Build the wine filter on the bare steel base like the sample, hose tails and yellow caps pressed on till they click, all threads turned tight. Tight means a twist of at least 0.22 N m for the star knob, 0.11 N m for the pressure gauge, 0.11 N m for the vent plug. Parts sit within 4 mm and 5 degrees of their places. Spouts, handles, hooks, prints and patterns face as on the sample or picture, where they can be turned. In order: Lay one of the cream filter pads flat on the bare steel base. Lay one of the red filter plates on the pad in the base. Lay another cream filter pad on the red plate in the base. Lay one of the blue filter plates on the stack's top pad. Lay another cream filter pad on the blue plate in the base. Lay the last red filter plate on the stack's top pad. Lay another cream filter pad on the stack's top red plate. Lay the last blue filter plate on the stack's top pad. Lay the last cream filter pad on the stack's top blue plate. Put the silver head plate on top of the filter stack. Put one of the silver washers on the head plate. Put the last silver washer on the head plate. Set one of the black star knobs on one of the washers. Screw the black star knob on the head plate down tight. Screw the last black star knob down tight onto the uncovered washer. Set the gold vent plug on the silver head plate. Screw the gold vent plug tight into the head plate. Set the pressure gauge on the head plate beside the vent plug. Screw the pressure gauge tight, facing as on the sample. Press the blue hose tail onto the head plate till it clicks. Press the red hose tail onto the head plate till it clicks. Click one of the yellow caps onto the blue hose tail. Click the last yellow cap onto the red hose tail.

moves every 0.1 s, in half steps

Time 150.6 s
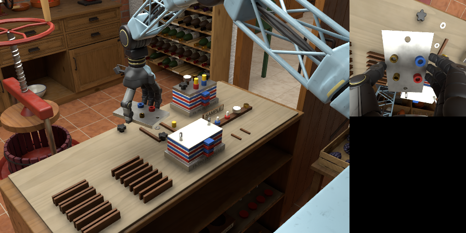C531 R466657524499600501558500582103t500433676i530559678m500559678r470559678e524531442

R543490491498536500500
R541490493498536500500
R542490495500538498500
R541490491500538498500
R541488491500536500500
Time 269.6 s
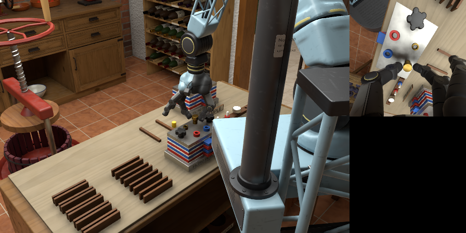C531 R516664525500600501407499536026t500474675i530609668m500524678r470608669e550493484

Ri500512492m500501500r500513492
Ri500510493r500511492
Ri500508494r500509493
Ri500506495m500499500r500506494
R502500500500500500500t500503501m500496500r500504496
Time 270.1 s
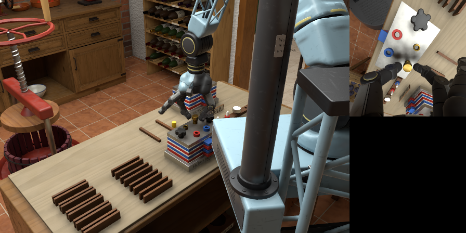C531 R516664524500600501406499534028t500473675i530623658m500524678r470623658e552493484

R500500500500498500500
Rt500504500
Rt500502499m500497499r500500501
R500498500500502500500t500507497i500496504m500489496r500497503
R500498500500508500500t500512496i500493506m500481493r500493506
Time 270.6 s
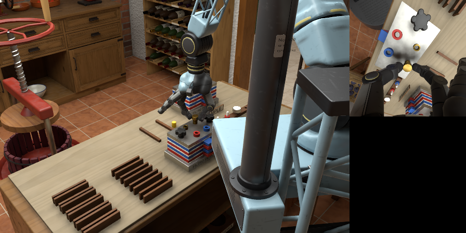C531 R515664524500600501406499534020t500476675i530623659m500520677r470623658e552493485

R500500500500540500500t500513495i500493506m500479491r500493506
R500500500500576500500t500513496i500492506m500479492r500492506
R500498500500592500500i500492506r500492506
R500498500500594500500i500492506r500492506
R502500498500594500500i500492505m500481492r500492505
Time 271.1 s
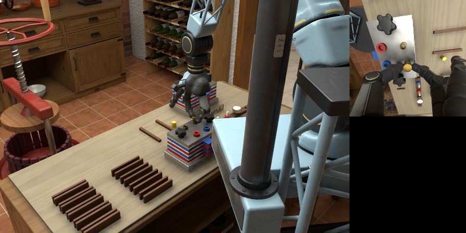C531 R515664525499600501454499589019t500477675i530611668m500519677r470611668e544492481

R500500498500594498500t500511496i500492505m500482493r500492505
R500500498500594498500t500510497i500494504m500483494r500492505
R500500498500594500500t500509497i500493504m500484494r500492505
R500500498500594500500i500495502m500485495r500493504
R500500498500594500500t500508497i500498501m500486495
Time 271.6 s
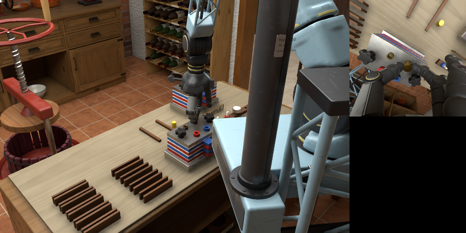C531 R515664525499600500541500591019t500477675i530600674m500520678r470600674e533493475

R500500498500594500500t500507497i500497501m500487495
R500500498500586500500t500506498i500496502m500488496r500498501
R498500498500552500500i500496502
R498500498500518498500t500507498i500497501
Ri500498501m500486495r500499500
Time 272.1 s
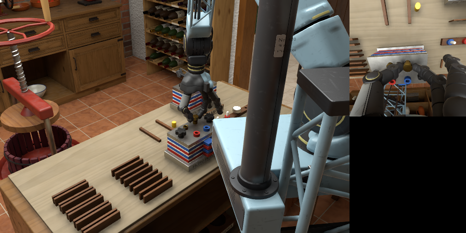C531 R516664525499600501581500559019t500477675i530597676m500520678r470598675e526494471

hold
Rt500505498i500499500m500490496
Rt500502499i500499500m500496499
Rt500499500i500501500m500501500r500501500
R500500498500498502500
R500500498500490502500t500499500
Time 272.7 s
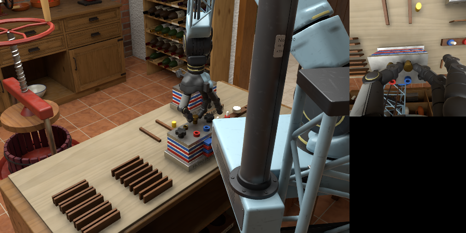C531 R515664524499600501580500561023t500477675i530597676m500523678r470598675e526494471

R500500500500460500500t500498500m500500499
R500500500500426500500t500497500m500501500
R500500500500410500500t500498500m500501500
R502500500500406500500m500501500
R502500500498406500500t500499500i500505497r500505497
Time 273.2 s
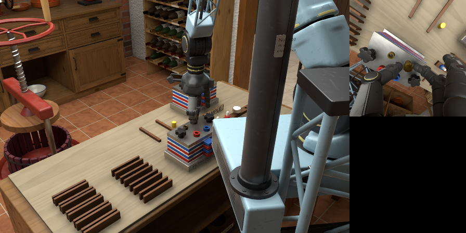C531 R515664524500600501518499598026t500474675i530597676m500524678r470598675e533493475

R502500500498406500500i500514492r500515491
R502500502500406500500t500499500i500516490r500516490
R500498500500406500500i500516489r500516489
R500498498500406500500i500514489r500514490
R502500500500406500500t500499500i500512491r500510492
